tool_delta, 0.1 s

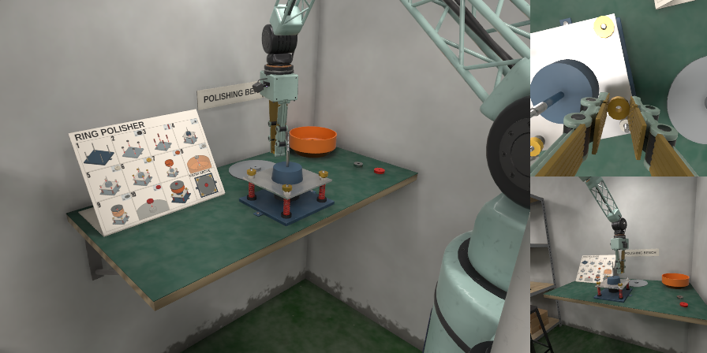R 43 461 1323, 0 100 -1, -37 1 93, 28. Base. Camera 625, 0 39 92, 100 -1 0

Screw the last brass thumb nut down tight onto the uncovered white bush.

R467514506499499486488 B500500500
